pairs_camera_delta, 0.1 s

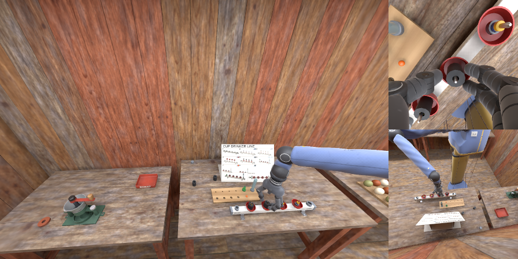R 448 447 798, 0 88 47, 63 36 -69, 33, tips 0 -29 177, 15 27 178, -15 27 178. Base. Camera 885, -1 -87 -50

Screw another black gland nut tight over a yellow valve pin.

position x=-1 y=+0 z=-1 rotation rx=-0.2 ry=-20.9 rz=-11.8 thumb thumb_x=+0 thumb_y=-1 thumb_z=-1 index index_x=+0 index_y=+1 index_z=+0 middle middle_x=+0 middle_y=+0 middle_z=+0 | base forward=+0 left=+0 turn_left=+0.0
